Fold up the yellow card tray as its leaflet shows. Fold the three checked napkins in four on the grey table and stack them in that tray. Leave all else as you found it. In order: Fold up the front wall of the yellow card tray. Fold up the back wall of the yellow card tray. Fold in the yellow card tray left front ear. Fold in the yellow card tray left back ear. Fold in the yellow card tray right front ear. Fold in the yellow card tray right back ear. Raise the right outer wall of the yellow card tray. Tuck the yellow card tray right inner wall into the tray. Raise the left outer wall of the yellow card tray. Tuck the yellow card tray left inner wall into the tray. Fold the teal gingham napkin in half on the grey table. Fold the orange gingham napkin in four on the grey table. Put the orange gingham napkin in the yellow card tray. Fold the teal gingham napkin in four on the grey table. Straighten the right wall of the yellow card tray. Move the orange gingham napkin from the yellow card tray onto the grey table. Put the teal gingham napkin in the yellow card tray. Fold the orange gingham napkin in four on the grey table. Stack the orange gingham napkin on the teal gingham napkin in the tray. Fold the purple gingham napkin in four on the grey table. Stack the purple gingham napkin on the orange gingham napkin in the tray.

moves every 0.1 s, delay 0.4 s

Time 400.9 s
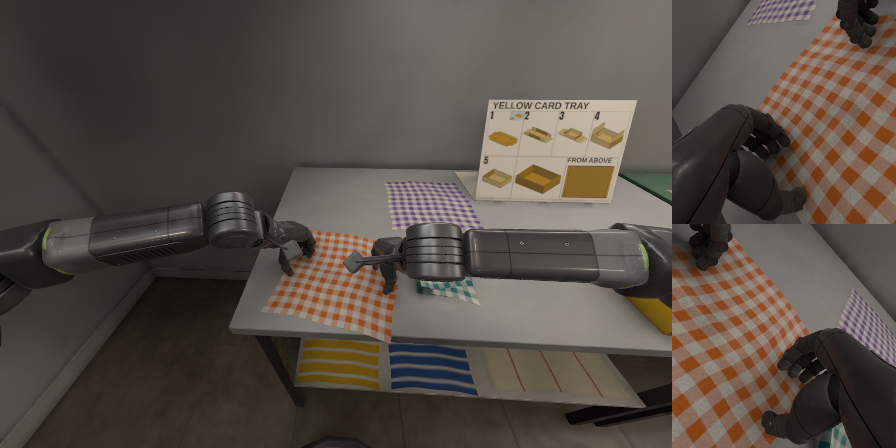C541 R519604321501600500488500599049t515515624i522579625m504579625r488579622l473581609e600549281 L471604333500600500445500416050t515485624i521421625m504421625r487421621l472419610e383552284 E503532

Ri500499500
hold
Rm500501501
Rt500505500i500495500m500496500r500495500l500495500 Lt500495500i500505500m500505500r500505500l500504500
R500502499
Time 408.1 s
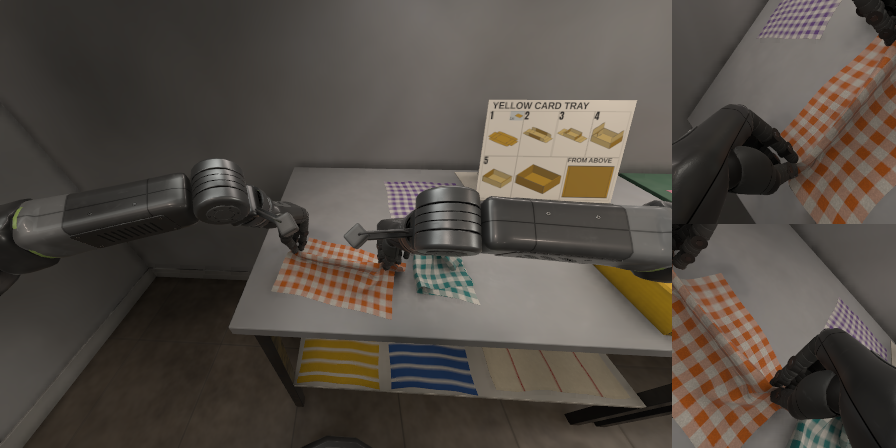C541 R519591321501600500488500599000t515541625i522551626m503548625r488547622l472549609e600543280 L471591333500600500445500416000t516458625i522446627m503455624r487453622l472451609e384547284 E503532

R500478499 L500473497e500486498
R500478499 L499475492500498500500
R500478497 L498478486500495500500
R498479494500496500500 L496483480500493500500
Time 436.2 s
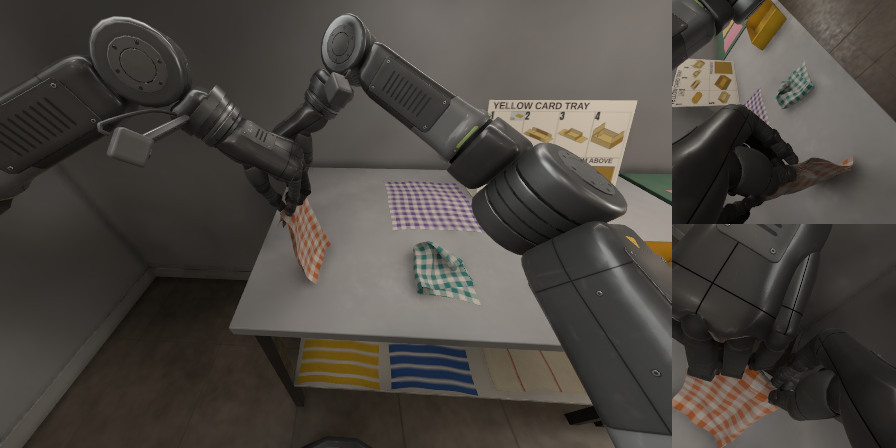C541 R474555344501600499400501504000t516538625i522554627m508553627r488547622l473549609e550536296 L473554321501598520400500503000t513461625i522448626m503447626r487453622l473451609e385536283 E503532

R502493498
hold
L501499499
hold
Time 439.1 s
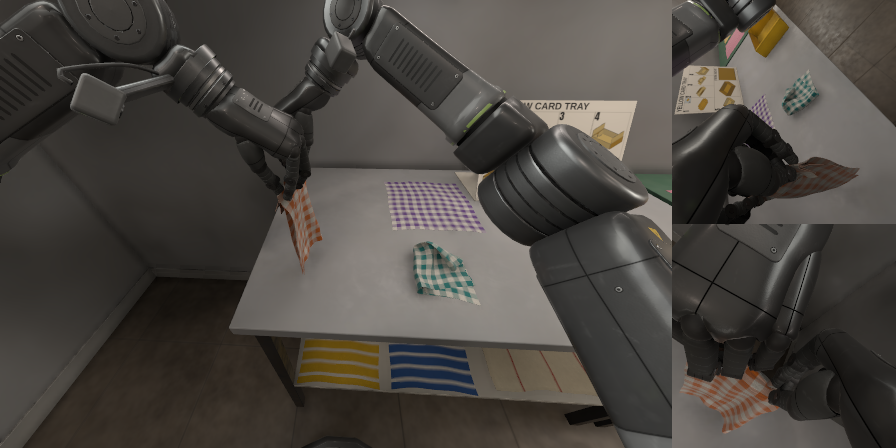C541 R476547342501600500400501505000t516538625i522554627m508553627r488547622l473549609e549531295 L474546320501598520400500505000t513461625i522448626m503447626r487453622l473451609e388531284 E503532

R525512498 L525514498501499500500e514498510
R525511499500499500500 L527513499501499500500
R526512499 L527512499
R525512499 L526512498500499500500
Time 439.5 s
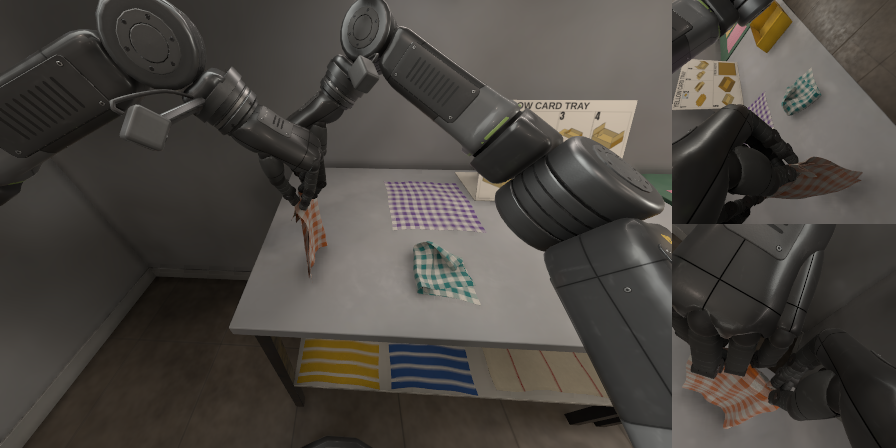C541 R480552342500600500400500501000t516538625i522554627m508553627r488547622l473549609e557535296 L479551320500598520400500501000t513461625i522448626m503447626r487453622l473451609e390531286 E503532

R525512499 L525512498
R524512499500501500500 L525513498500500500500
R523511499e520507495 L524513499500501500500
R521511499 L522512499
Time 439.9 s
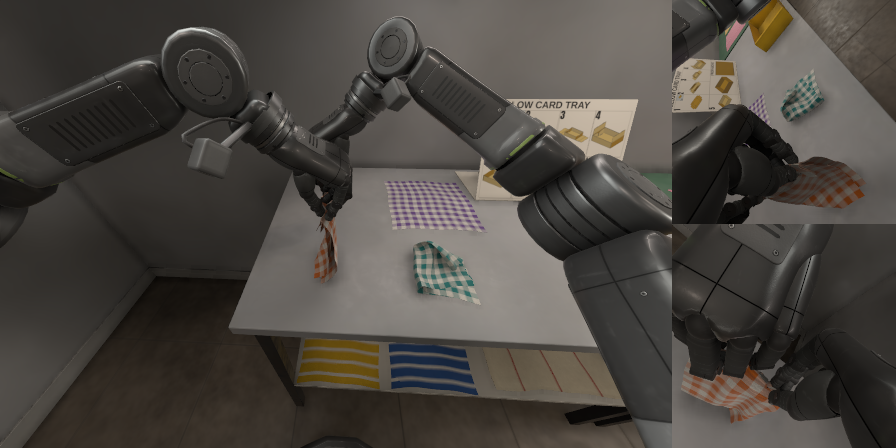C541 R490557342500600500400500499000t516538625i522554627m508553627r488547622l473549609e566539295 L489556320500598521400500499000t513461625i522448626m503447626r487453622l473451609e396531290 E503532

R517508499 L518508499
R512506499 L513506499500501500500
R507502499 L507503499
hold
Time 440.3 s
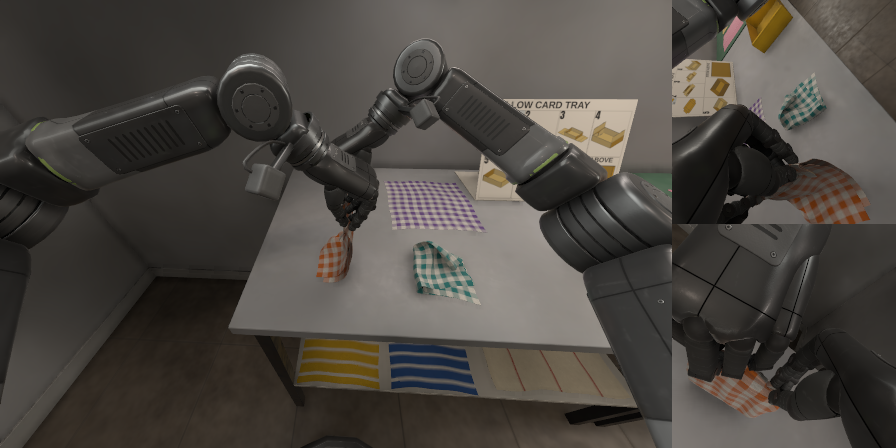C541 R499562342500600501400500500000t516538625i522554627m508553627r488547622l473549609e574544294 L499562319499598520400499499000t513461625i522448626m503447626r487453622l473451609e403532294 E503532

hold
hold
hold
R499499499
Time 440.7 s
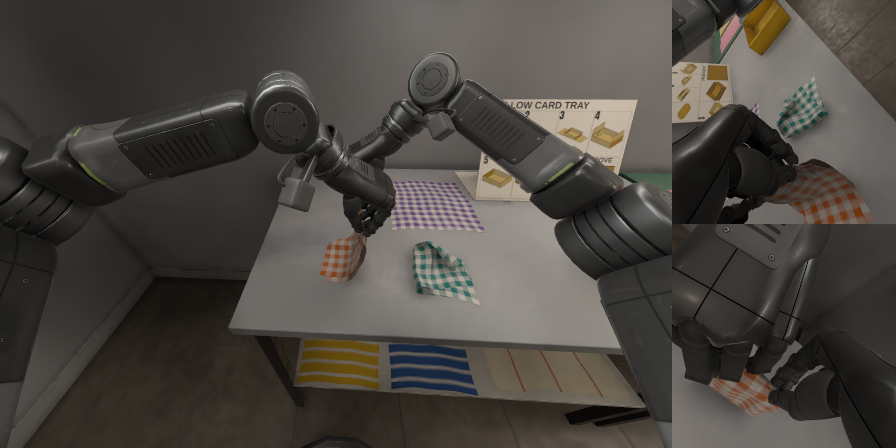C541 R506566342499600500400499500000t516538625i522554627m508553627r488547622l473549609e579546292 L506566320499598520400499500000t513461625i522448626m503447626r487453622l473451609e408532296 E503532

L499499499
R498499499
R499499499
hold
R500499499500501500500
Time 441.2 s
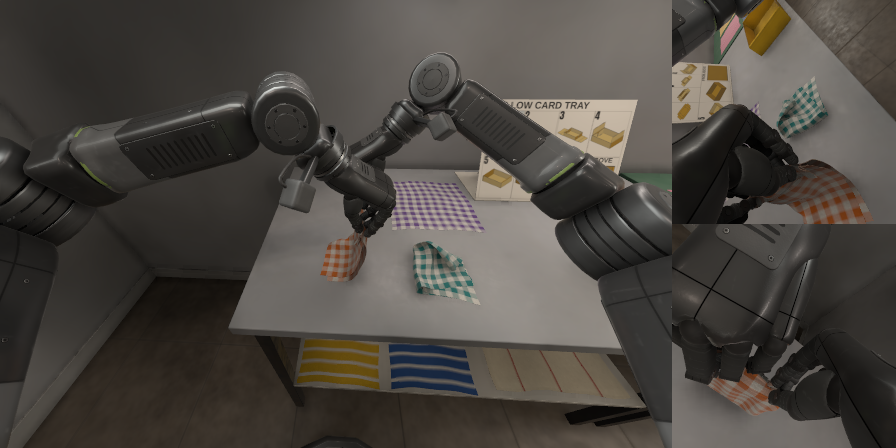C541 R506566342500600500400500500000t516538625i522554627m508553627r488547622l473549609e579546292 L506566320500598520400500500000t513461625i522448626m503447626r487453622l473451609e408533296 E503532

hold
R502500499 L501501499e499498499
R505503499 L503504499
R508507499500501500500 L506507499500501500500
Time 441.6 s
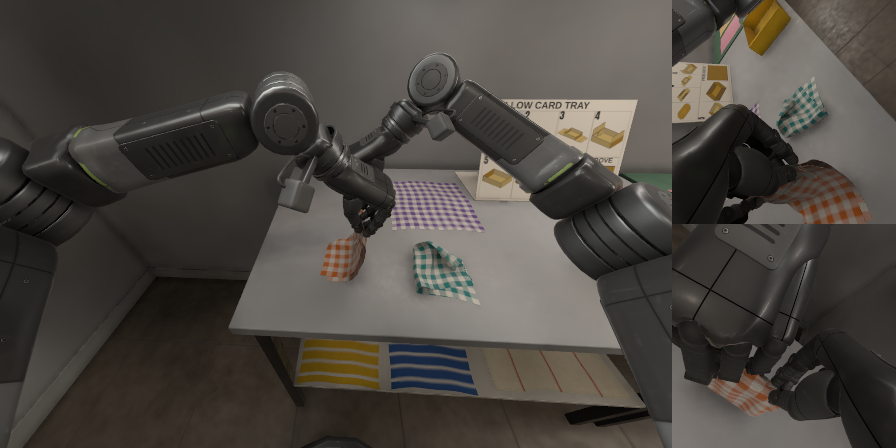C541 R505566342500600500400500500000t516538625i522554627m508553627r488547622l473549609e579546293 L506566320500598520400500500000t513461625i522448626m503447626r487453622l473451609e408533296 E503532

R511512499500502500500 L510512499500502500500
R513514500500503500500 L512514499500503500500
R514515499 L513516499500503500500
R514516499500502500500 L512517499501503500500
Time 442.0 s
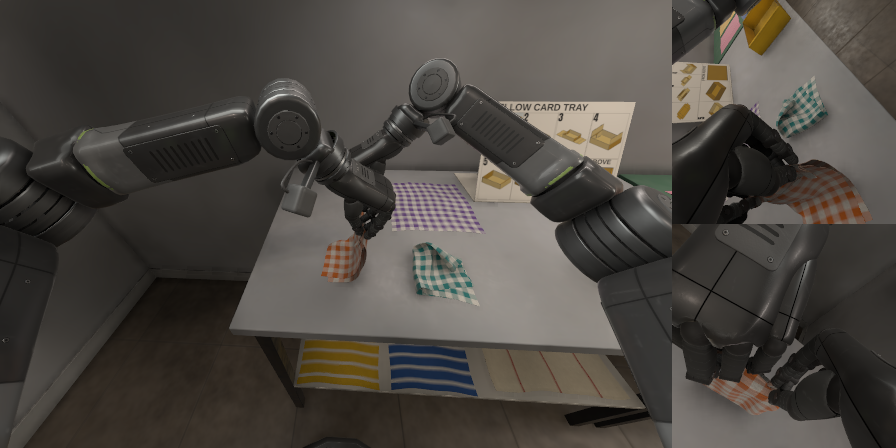C541 R507567342500600500400500501000t516538625i522554627m508553627r488547622l473549609e579546293 L507568320500598520400500500000t513461625i522448626m503447626r487453622l473451609e408533296 E503532

R514518499500503500500 L511518499501503500500
R512519500500504500500 L509520500500503499500
R510520501500504500500 L506521502500504499500
R505520502500504499500 L501521502500504500500e502512503
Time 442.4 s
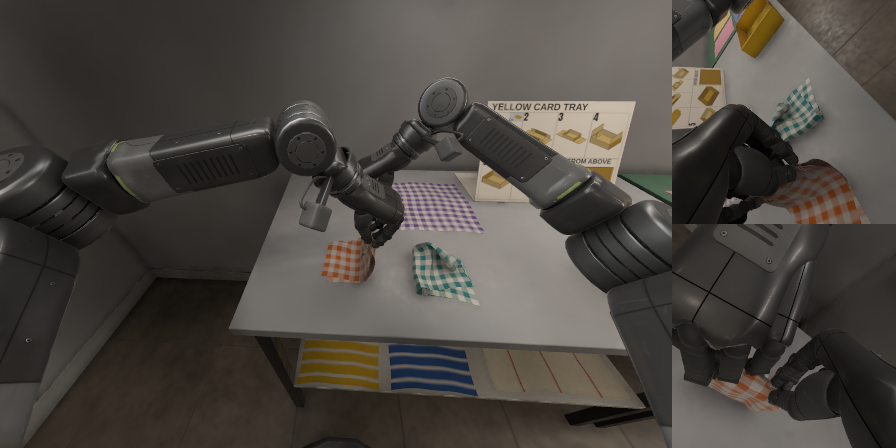C541 R512573342500600500400499504000t516538625i522554627m508553627r488547622l473549609e584550291 L511574320500598520400499504000t513461625i522448626m503447626r487453622l473451609e411536298 E503532

R499520503500503499500e502507500 L495519503500503500500e497510501
R493518504500502500500 L490517503500502500500
R488514504 L487514503
R487511503501501500500 L487511503500501500500
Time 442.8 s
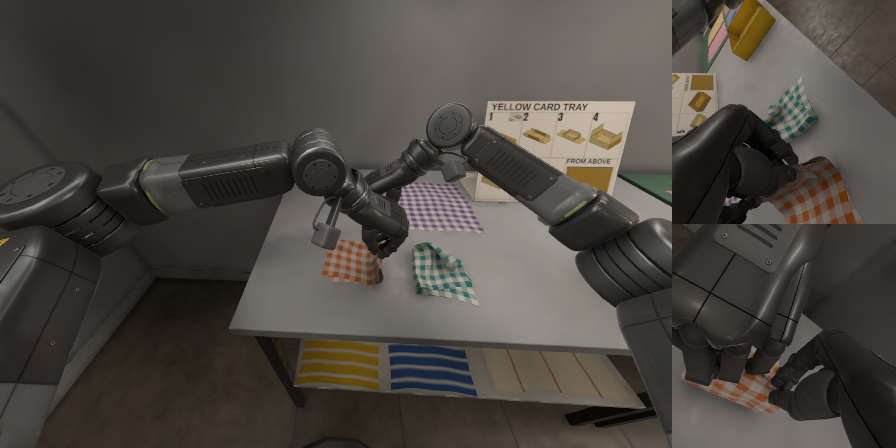C541 R516582343499600500400499509000t516538625i522554626m508553627r488547622l473549609e589555288 L515582321502598520400500509000t513461625i522448626m503447626r487453622l473451609e414541300 E503532

R489509502 L489508502
R493506501 L493505501
hold
hold
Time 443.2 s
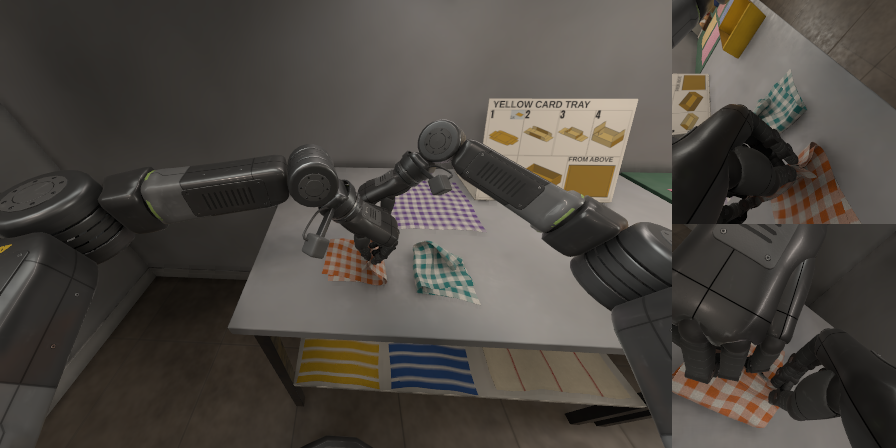C541 R513588344500600500401500511000t516538625i522554626m508553627r488547622l473549609e588557288 L511588322502598520401500511000t513461625i522448626m503447626r487453622l473451609e411544300 E503532

hold
R498499500500501502500 L498499499501500502500
R496500500500501505500 L496500500501500505500
R494502501501500508500 L494502501501500508500
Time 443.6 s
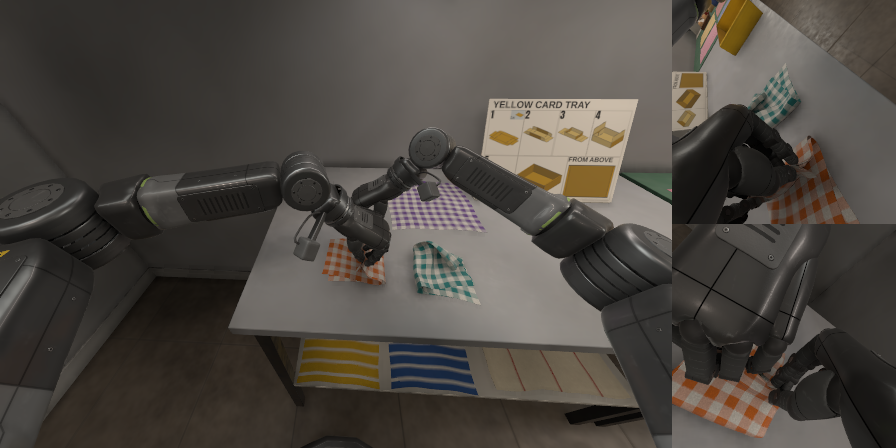C541 R511590345500600501401500512000t516538625i522554626m508553627r488547622l473549609e586559289 L509590323502598520401500512000t513461625i522448626m503447626r487453622l473451609e409546299 E503532

R493503501502500510500 L493503501501500511500
R492504501502500512500 L491503501502500512500
R491504501501500513500 L490503500502501513500
R490505501502500514500 L490505501502500513500
R490506501502500513500 L490507501501500513500
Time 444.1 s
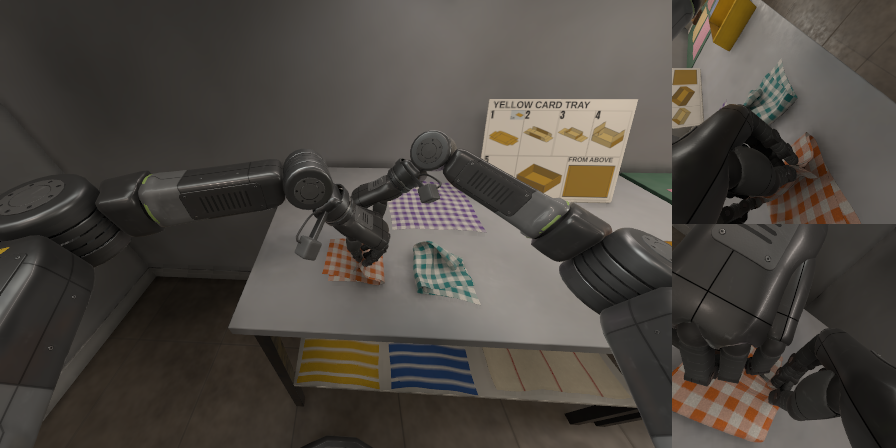C541 R510591345494600501401494513000t516538625i522554626m508553627r488547622l473549609e587561289 L507591323497598521401494512000t513461625i522448626m503447626r487453622l473451609e410544299 E503532

R490508501502500513500 L490508500501500513500e514490502
R490508501501500512500 L490508500502500513500
R491510500501500508500 L491509500
R493510500m497486492 L492510500
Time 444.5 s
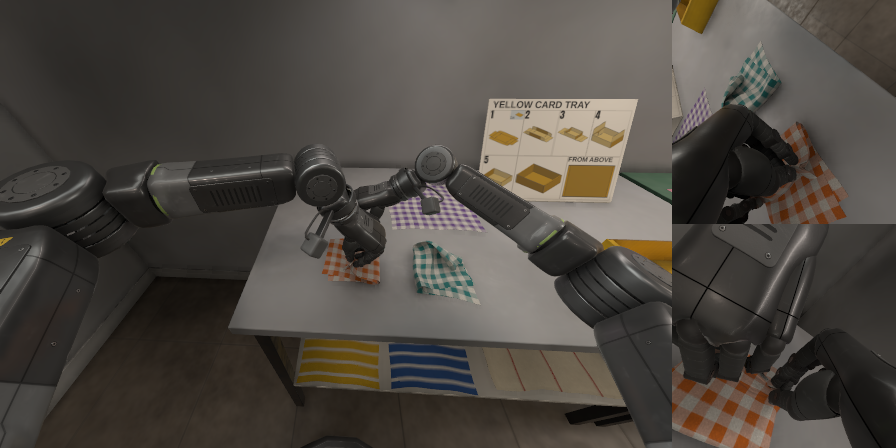C541 R505593346477597503404477512000t516539625i522554627m508553627r488547622l473549609e588568287 L503593324480595523403477512000t513460625i522448626m503447626r487453622l473451609e414540300 E503532

R494510500500500496500e494496504 L494510499499500496500
R496508500499500490500i497476489 L496508499498500491500
R497504499499500487500t505541478i497475488 L497505499498500487500
R498503499498500486500i497474488 L498503499499500486500
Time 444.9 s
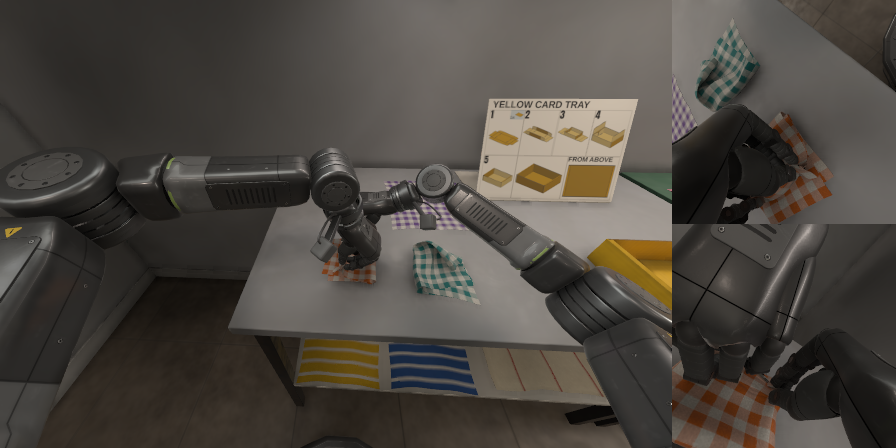C541 R501596347462592505408462512000t516539625i522554627m508553627r488547622l473549609e588576285 L499596325465590525408462511000t513460625i522448626m503447626r487453622l473451609e418537301 E503532

R499500499498500486500 L499501499499500486500
R500500500499500487500 L499501499499500487500
R499500499499500488500m504487494 L499501499498500488500
R499500499499500488500 L499501499498500489500
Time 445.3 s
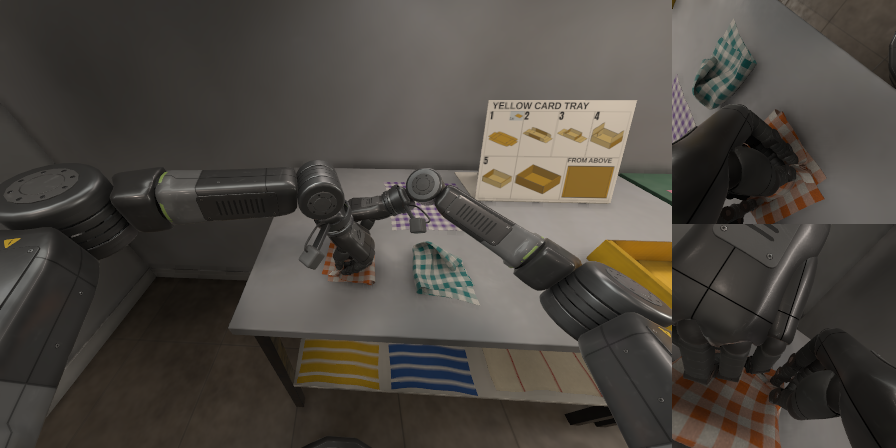C541 R500600347469595504406469512000t516540625i522555627m501551626r488547622l473549609e586573287 L497600325472593524406469512000t513460625i522448626m503447626r487453622l473451609e413542300 E503532

R499500499499500490500 L499500499499500490500
R500500499499500493500 L499501499499500493500
Rt504541478 L500500499500500496500
R501499500500500498500
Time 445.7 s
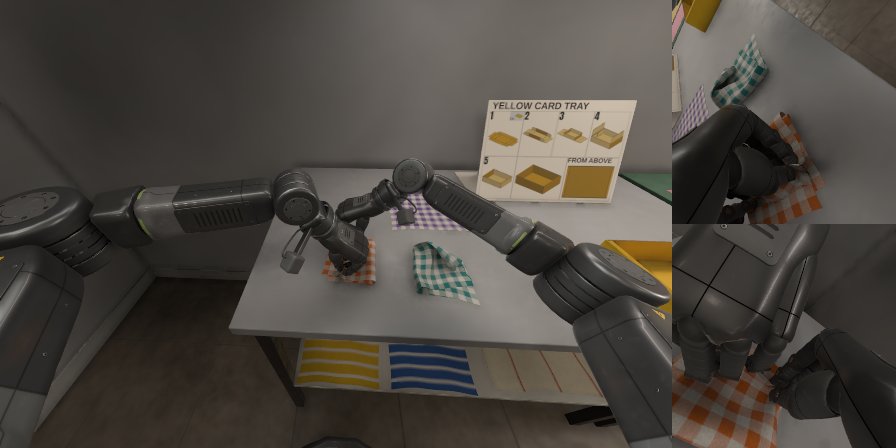C541 R500601347489599502401489512000t516540625i522555627m501551626r488547622l473549609e582567291 L498601325492597522401489512000t512460625i522448626m503447626r487453622l473451609e404549298 E503532

hold
Ri497472487
R500499499
Ri497472487
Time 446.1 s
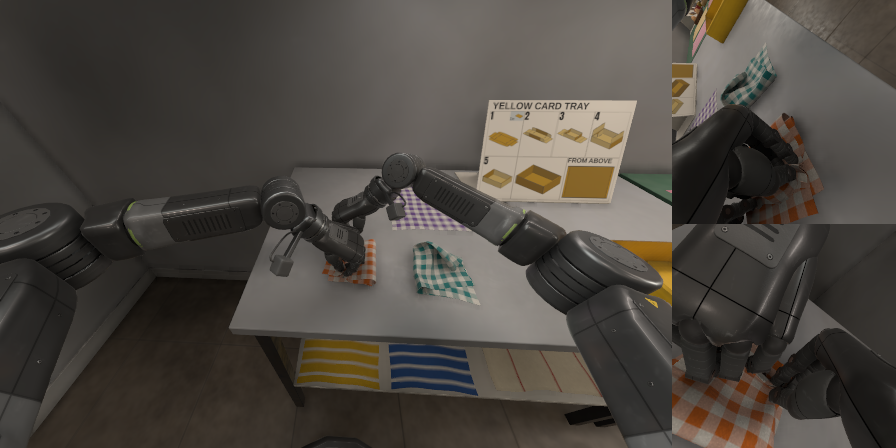C541 R501602347499600500401499512000t517540625i522555627m501550626r488547622l473549609e579564292 L498602325502598520401499512000t512460625i522448626m503447626r487453622l473451609e400553296 E503532

hold
R500502499 L500502499499500498500
R500504499 L500505499499500497500
R500502499 L499505499
L500503499
hold
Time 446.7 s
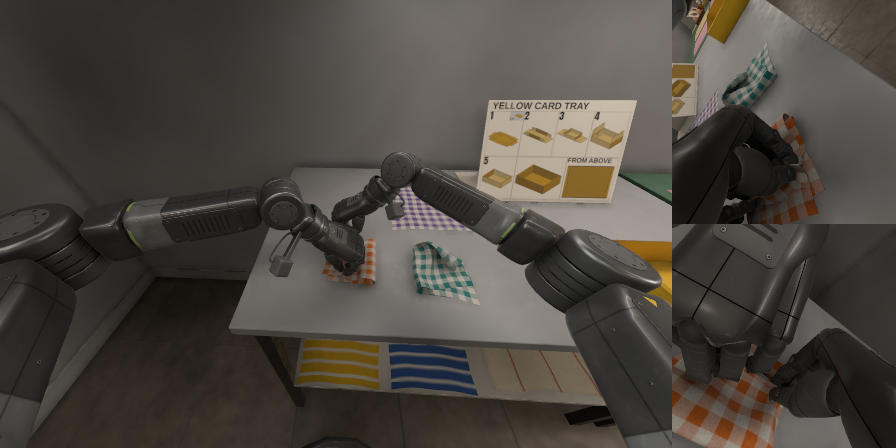C541 R501602347500600500401500512000t517541625i521556627m501550626r488547622l473549609e578564293 L498602325502598521401500512000t512460625i522448626m503447626r487453622l473451609e400553296 E503532

L500501499
hold
R500500500
hold
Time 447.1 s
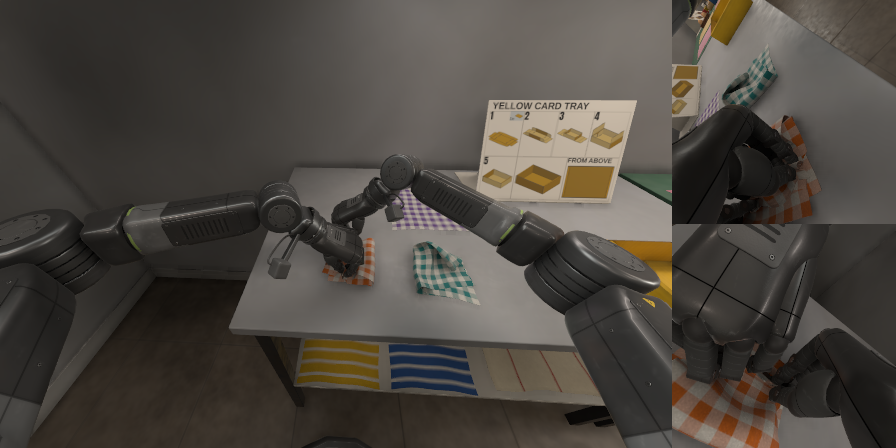C541 R501603347500600500401500512000t517541625i521556627m501550626r488547622l473549609e579564293 L498603325505598520401502512000t512460625i522448626m503447626r487453622l473451609e399555295 E503532

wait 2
Rt502534483i498476490m503491495r499503500l499503500 Lt507466483i498518492m502510495r500498500l499497500
R500500499500500501500t500511494i499495498m502505498r499512501l497511501 L499502499t504487493i499502497m501498497r500492500l498490501
Rt498487499i500511499m501516499r499520502l498520501 L498502499501500500500t503511499i500487499m501489498r499481501l499480501
Rt498479500i500515499m501518500r500520500l500520500 L497501499t504518500i502484500m501484499r500482500
Rt498474500i500518499m502516500r501512499 L497501499500500500500t504522501i501481500m501484500r501488499l501490499
Rt499486500i500511498m502513500r501508499l501508499 L497500500t501512501i501484500m500491501r501492499l501493499
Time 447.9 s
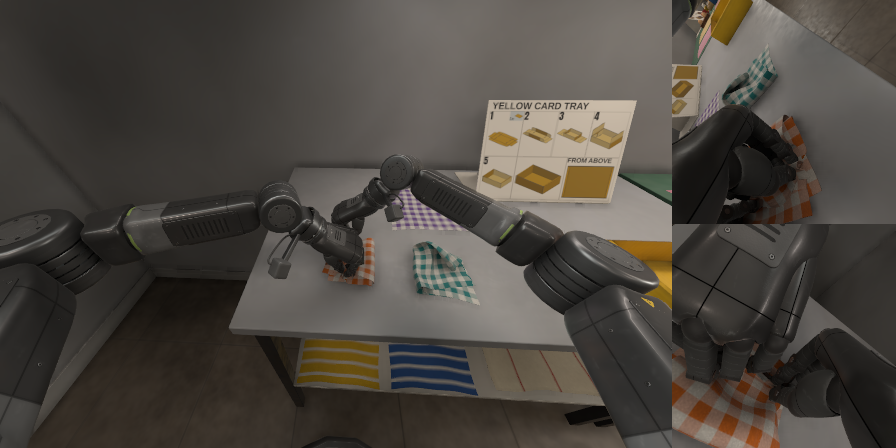C541 R501603347500600500401500512000t517541625i521556627m502550626r488547622l473549609e578564293 L498603325505598520401502512000t512460625i522448626m503447626r487453622l473451609e399555295 E503532

Rt500496500i500503499m501506500r501505499l501504499 L498500500t500506500i500487500m500498500l501495499
R500499499l501503500 L498500500
L498500499m500501500
Ri500499500r500501500 L498500499t500498500i500496500r500502500l500501500
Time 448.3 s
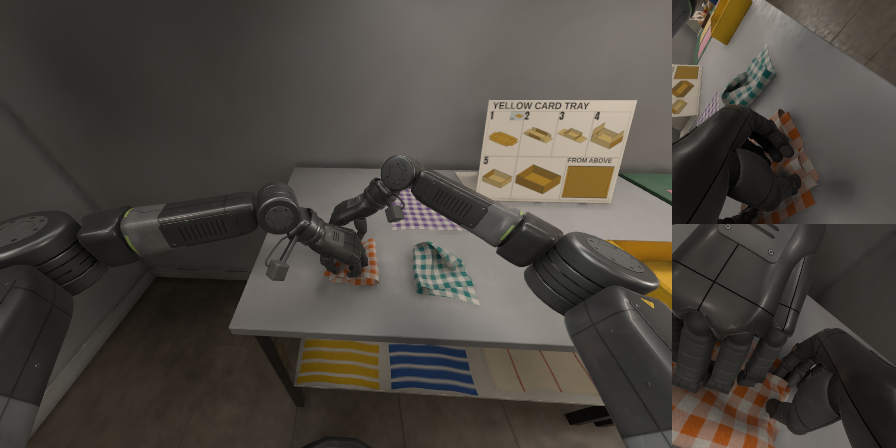C541 R501603347499600500401499512030t515524625i521570626m503568625r487568622l471571610e579565292 L497604325505598520401503512026t515474624i521434625m504431625r487434622l472432610e398555295 E503532

R499499499 L498500500t500489498i500503500m500502499l500502500
R499500499 L498500500t501478495i500511499m500504499
Lt502472491i500516498m500507498
L499500499t502481494i500512498r500501500l500501500
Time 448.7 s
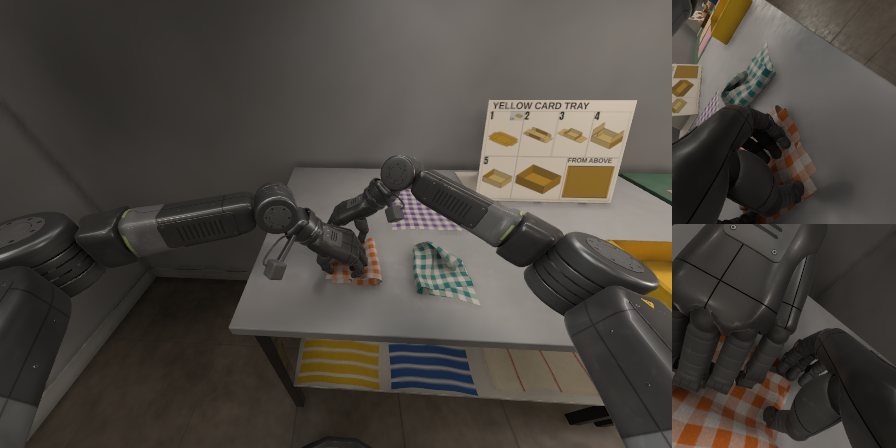C541 R500603347499600500401499512039t515520625i521574625m505574625r488573621l472576609e579565292 L496604325505598520401503512037t515478624i521424624m504429625r487429621l473427609e398555294 E503532

Lt500495500i500505500m500504500r500503500l500504500
Lt499506504i500500501r500504500l500505500
Lt499508504i500499501m500501501r500505500l500505500
Lt499508503m500501501r500505500l500504500
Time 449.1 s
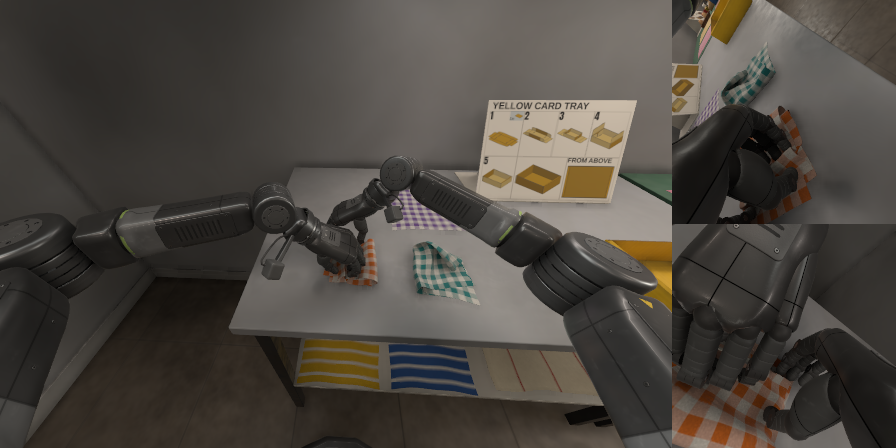C541 R500603347499600500401499512038t515520625i521573625m505574625r488574621l473576609e578565292 L495604326505598520401503512011t516459620i521432624m504433624r487431621l472429609e397555294 E503532

Ll500503500
Lt500504501i500498501
Lt500504501r500501500
Ll500501500
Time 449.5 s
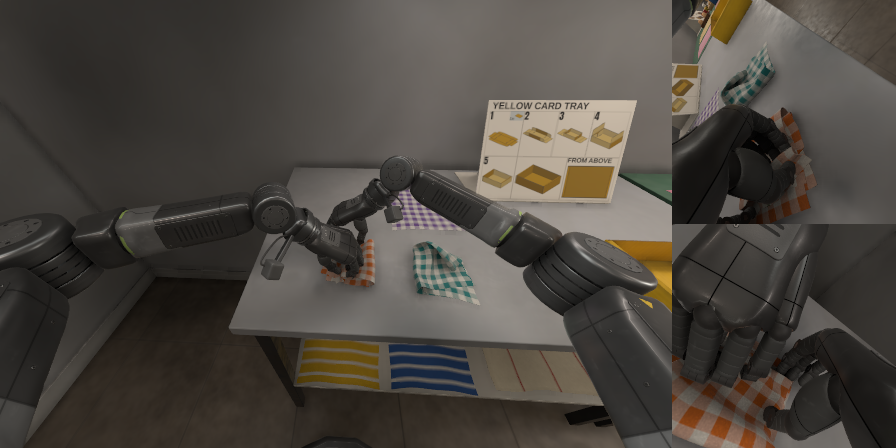C541 R500603347499600500401499512038t515520625i521573625m505574625r488574621l473576609e578565293 L495604326505598520401503512007t516458621i521436624m504437624r487435621l472434609e397555294 E503532

L500500500500500499500t500504501i500497501m500498500r500499500l500499500
R500501500500499499500 L499500500498500496500t500508501i500495501m500495500r500494501l500494500
L498500500497500494500t500513501i500493501m500491500r500489500l500489500
R500501499 L497500500497500494500t500513501i500493501m500492501r500490500l500489500
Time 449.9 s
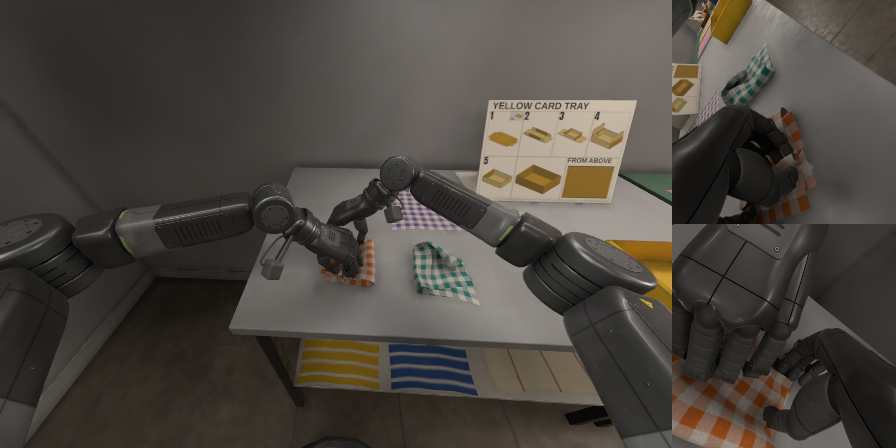C541 R500603347499600500401499512038t515520625i521573625m505574625r488574621l473576609e578565293 L495604326505598520401503512013t515464623i521435624m504437625r487438621l472436609e397555294 E503532

Rm499500500 L497500500498500495500t500512501i501495500r500493500
Lt501510501m500498500r500497500
L498501500t501510501
Rt499500500
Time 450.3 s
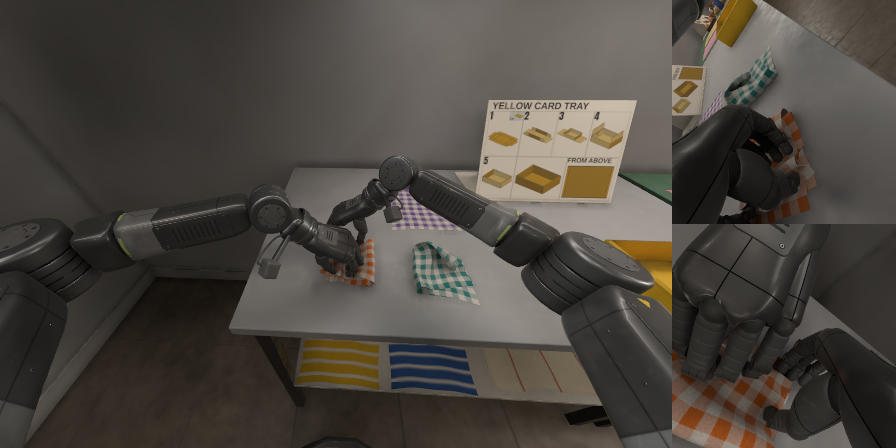C541 R500604348500600500401500512038t515520625i521573625m505573625r488574621l473576609e578565293 L495604326510598518401508512023t515469623i521431625m504432625r487433622l472431609e395557293 E503532

R500500499 L497501500t502508501i500501500
hold
L498501499t503507501
Rm500499500 Lt503506501
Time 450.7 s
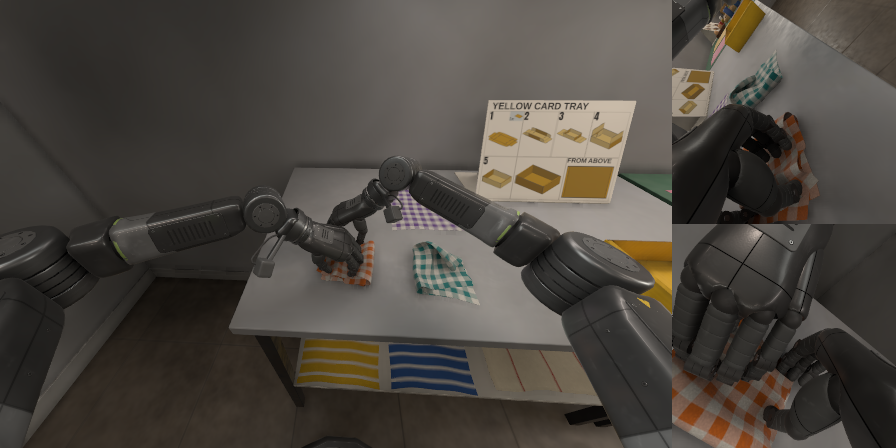C541 R500604348500600500401500512038t515521625i521573625m504573625r488574621l473576609e578565293 L495603326514598516401512512036t514478624i521426625m504427625r487426622l472424609e394559292 E503532

hold
hold
R501496499 L499496499t504504501
R501492499m500501500 L499490499
R500487499 L498482498t503502500
